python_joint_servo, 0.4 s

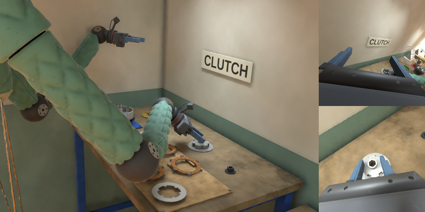R joints 34 18 -54 83 -15 -84 -96, 888 -133 864, 64 -46 -61, -59 -81 0, 46. L joints 26 6 19 101 70 -76 135, 879 318 1218, 68 -73 -7, -72 -69 9, 110. Torso joints 884. Camera -54 -1024 1416, 59 74 -31, 79 -61 4
right.servo_j([0.596, 0.315, -0.934, 1.447, -0.269, -1.472, -1.673])
right.gripper.move(0.046)
left.servo_j([0.457, 0.102, 0.339, 1.761, 1.218, -1.331, 2.354])
left.gripper.move(0.110)
torso.move(0.884)

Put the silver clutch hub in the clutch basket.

right.servo_j([0.594, 0.313, -0.936, 1.438, -0.271, -1.464, -1.667])
